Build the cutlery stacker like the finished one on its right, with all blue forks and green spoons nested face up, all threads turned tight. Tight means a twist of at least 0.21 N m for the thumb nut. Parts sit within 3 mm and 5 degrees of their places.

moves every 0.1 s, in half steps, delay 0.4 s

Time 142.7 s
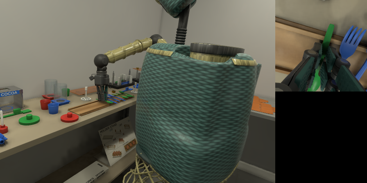C516 R454594530510599494555500584010e535501609

R507416592497468503500e576494523
R507426601498462505500e574504524
R507434607499458507500e572510523
R508444614499456507500e567516520
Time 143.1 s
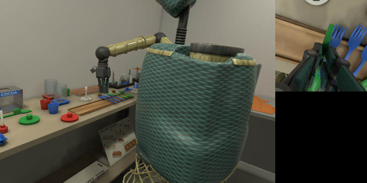C516 R455580537509599494550501586010e544496610

R506452616499456507500e560520519
R508460620499454507500e554522517
R509468622499452507500e550526516
R508476624499452507500e543530515
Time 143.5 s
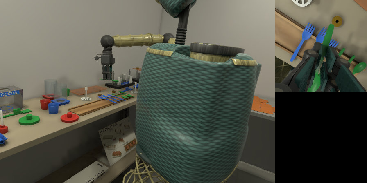C516 R456563559506600493525505597010e560497616

R508484626499452509500e538528513
R508490624501452508500e532528511
R508498624501454508500e523530510
R506506627501454508500e519530510
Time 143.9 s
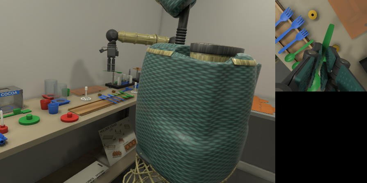C516 R459554585503600492490508599010e573502619

R506514627503456507500e515532509
R508524624503456507500
R507534623503458507500
R507542618503462507500e503536507
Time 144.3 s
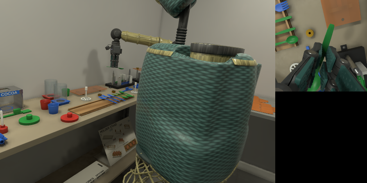C516 R461551612500600491455507589010e580508622

R506554610503468507500e497540508
R504556594502476506500e493532505
R503550570503488503500e489524505
R501534539e493516503
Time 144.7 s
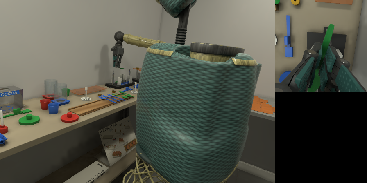C516 R463556639497600491429504570010e582515624

R499516513e496508502
hold
hold
R499500498500498500500
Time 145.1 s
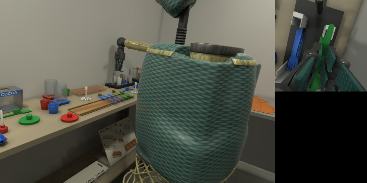C516 R465567660495599491417501556010e580522625

hold
R500500500500500500500
R499512498
R499534498
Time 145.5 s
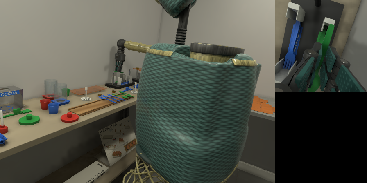C516 R465569662495600492417500556010e580523625

R501552497502500499500
R501556497504500498500e506526504
R500552496507500495500
R498546496513500490500
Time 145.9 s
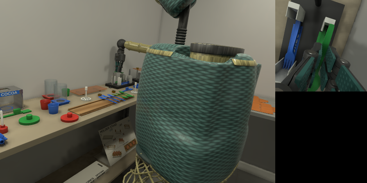C516 R465570662495600492417500555010e580523625

R496542495519500488500
R496540495519500488500
R498530494514500492500e489504500
R498514496507500497500e498506501
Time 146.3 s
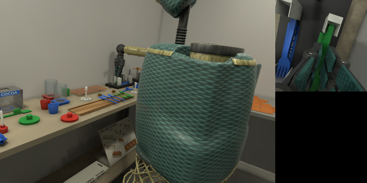C516 R465581661497600494417500555010e581528626

hold
hold
hold
R500500500499500498536
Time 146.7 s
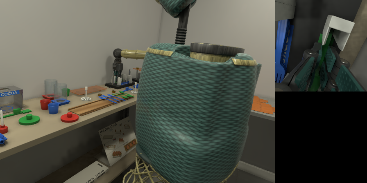C516 R464590661505600507417500555010e578527626

hold
hold
hold
R499498498
hold
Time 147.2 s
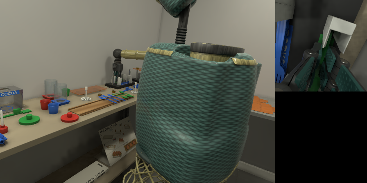C516 R465590661505600507417500556012e578528626

hold
hold
R500484500
R500454500
R499420492500502500500e502468495
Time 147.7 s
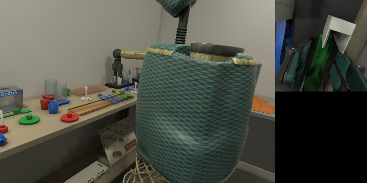C516 R464590661505600507417500556046e577528626

R499396481503506501500e506462493
R500396459502520504500e508454493
R502406430500542506500e514452492
R502426404501560508500e521462494
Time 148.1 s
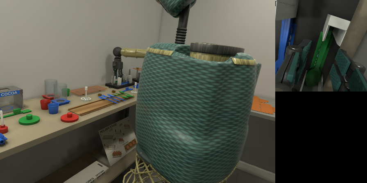C516 R465584661505600507417500556046e577525626

R502444389499572509500e521468494
R503460384497576510500e519452488
R502470383496578510500e519442484
R503478380496578510500e518452486
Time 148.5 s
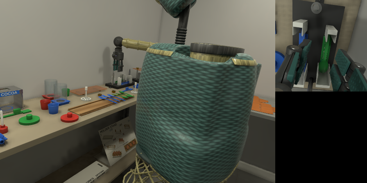C516 R465563649503600508431496573046e580516624

R503486380495576509500e509468490
R503492380493576509500e505474491
R501498376493574509500e500470489
R502502374494564507500e494470490
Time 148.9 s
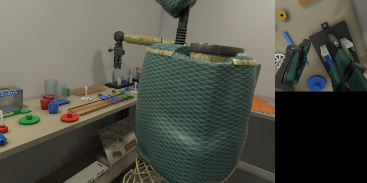C516 R465554624499600507482493598046e585506621

R502506372493546505500e483474490
R502512374494530502500e475478491
R503518376e464480491
R501524376e458482491
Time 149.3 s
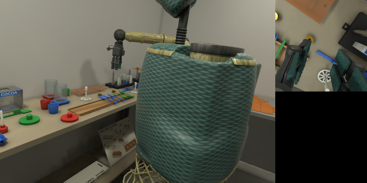C516 R465552599495600505536497593046e586499619

R501532376498500501500e448484489
R504540382e441488487
R504552384e433494489
R502564393e429502490
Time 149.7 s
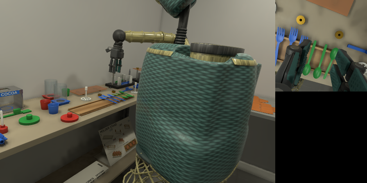C516 R466555572494600505552499585046e581493617

R502578409e427512491
R502582430e433522495
R502574458e452526500
R501554480e473524502
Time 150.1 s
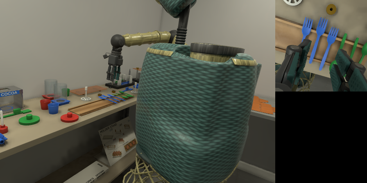C516 R466565546493600505553499585046e568489614

R501528493
hold
hold
R493522503500502500474
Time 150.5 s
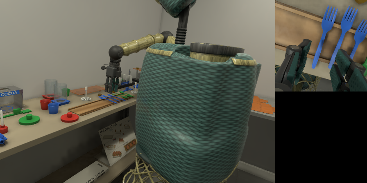C516 R467581534494600505553499585046e554493612

R488546507
R491552506500502500500e481532508
R496544502
R500526500
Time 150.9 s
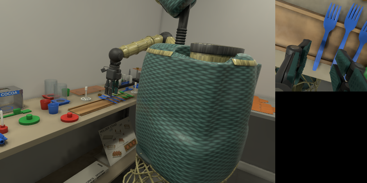C516 R467583533493600504553500585046e553494613

hold
hold
hold
R500500500500500500487
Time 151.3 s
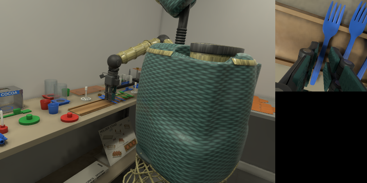C516 R465594535494600504554500584020e549500614

hold
hold
hold
hold
hold
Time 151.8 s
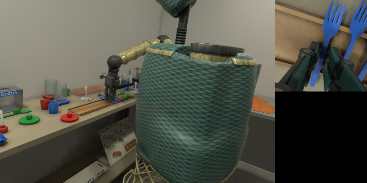C516 R465594535493600504554500584019e549500614

R499500498500500500504
hold
R501494502
R502470510
R504442524500504500500e540478503
R507426555497516499500e572478512
R511426586494530500500e594482513
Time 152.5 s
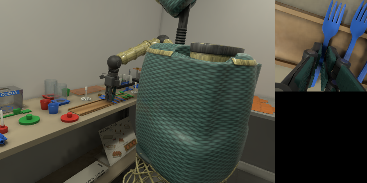C516 R465594534493600504554500584011e549500614

R512432608494540500500e604488516
R513442616494548500500e598496512
R512450620493554499500e593500510
R513458622493556499500e583504507
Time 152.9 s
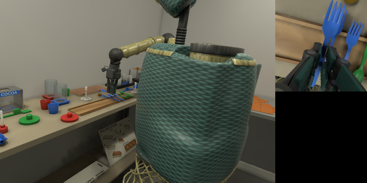C516 R466581543494600503560501580011e558496615

R514466624493558499500e573506505
R515472626493558499500e564508502
R515480626493558499500e555510501
R514486628493558499500e544510502
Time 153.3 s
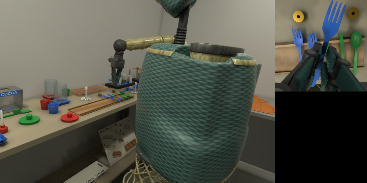C516 R469569569494600499585506552011e579495618

R514492628492558497500e533510502
R514496628492558497500e527512502
R513504627494556496500e514512503
R514510628493552494500e506514504
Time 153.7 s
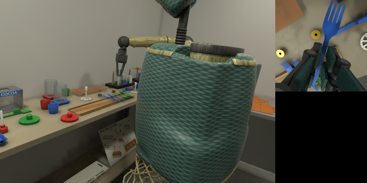C516 R473563596493600495599507510011e594497618

R513518627495548493500e498516505
R512524620496542495500e492518507
R509526596499526498500e491514506
R506526567502512499500e491514506
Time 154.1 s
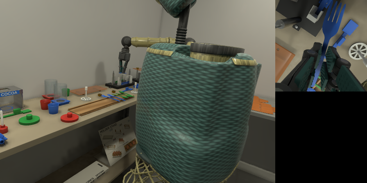C516 R477563625493599491595504468011e600500619

R501516534
hold
hold
hold
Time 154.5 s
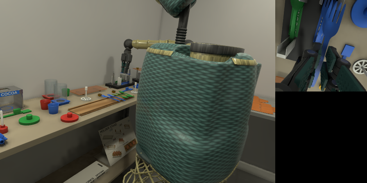C516 R480568648493599488583499445011e599504620

hold
hold
R499522498
R497544499
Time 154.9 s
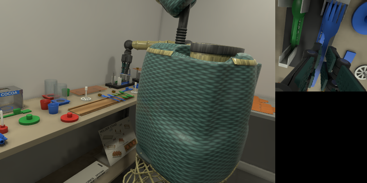C516 R480569651493599490583500444011e598505621

R498554501
R498552501504500498500e494522507
R498546496509500494500
R498540494515500489500
R496538495517500489500
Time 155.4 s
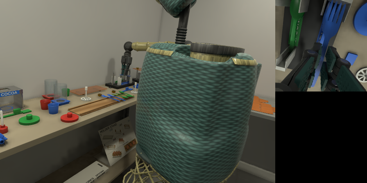C516 R480574651493599490583500444011e598506621

R496536495517498489500
R499522498
R501508497504500498500
R502504499
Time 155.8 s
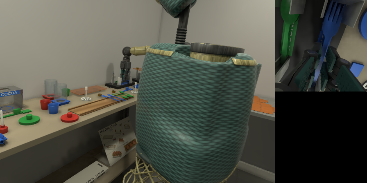C516 R479584651497600495583500444011e595508622

hold
R500504500498500501535
hold
hold
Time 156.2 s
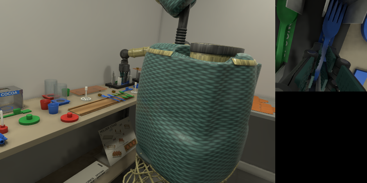C516 R479589650502600504583500445011e592507622

hold
hold
hold
hold
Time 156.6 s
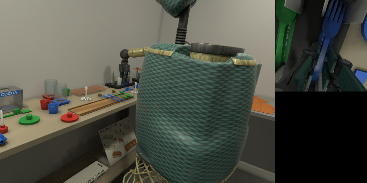C516 R479589650502600503583500445025e592507622

hold
R500494500
R500468500e502496499
R498440496e504482494
R498412479e506464489
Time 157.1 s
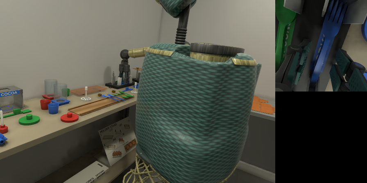C516 R479589650502600503583500445046e592507622

R495400457499498498500e509458485
R494410427499488498500e509460485
R491432404500474500500e509464485
R491452389500460500500e506472489
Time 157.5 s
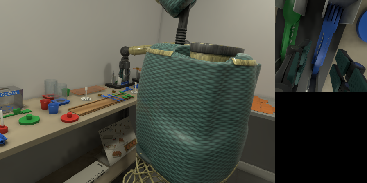C516 R479581650502600503583500445046e593505621

R491464383500448500500e503482492
R489476379498440501500e498488494
R489484377498436501500e492490497
R489494377498434501500e484492498
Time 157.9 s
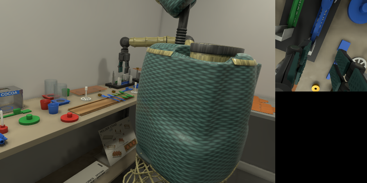C516 R477563633501600504590501457046e595497618

R488500375498432501500e478494498
R490506375500432500500e470498499
R490514375500432500500e464498502
R489522377500434500500e453500502
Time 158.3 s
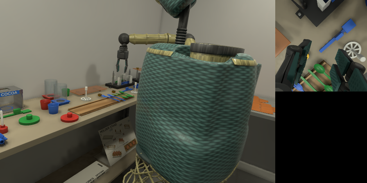C516 R475558607499600505600501500046e595493616

R489528377500436500500e446502500
R490538381500440500500e440506501
R490548385501446502500e434510501
R490564396501460502500e426514500
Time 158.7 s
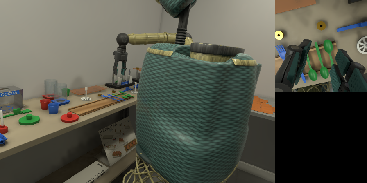C516 R473560580496600505587501549046e589492616

R492574412500476500500e428518499
R495570439498488501500e442522500
R496558465e462522503
R498532486e482516503
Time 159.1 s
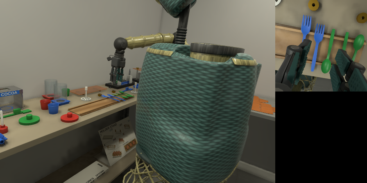C516 R471568555494600505560500580046e576492616

R500512494
R499500498
hold
R500504500500500500475
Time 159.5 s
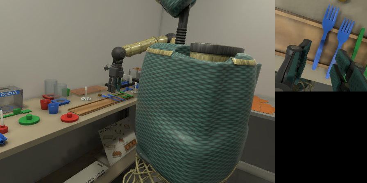C516 R470582544494600504554500584046e564495616

R495524504
R491544506500502500500
R493550505e483528505
R496546502e488526507
